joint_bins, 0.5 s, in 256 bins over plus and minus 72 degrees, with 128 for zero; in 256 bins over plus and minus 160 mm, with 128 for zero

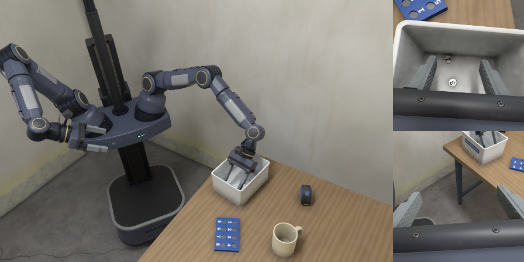R joints 11 16 7 105 43 65 65, 438 -99 305, 8 87 -50, 100 -6 5, 110. L joints 27 60 2 50 23 64 77, 648 339 68, 27 -58 -77, -90 -43 0, 62. Torso joints 523. Camera 1405 -25 1036, -74 23 -63, 36 93 -8

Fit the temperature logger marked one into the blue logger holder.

128 128 128 128 128 128 128 255 128 133 128 127 129 124 127 144 128
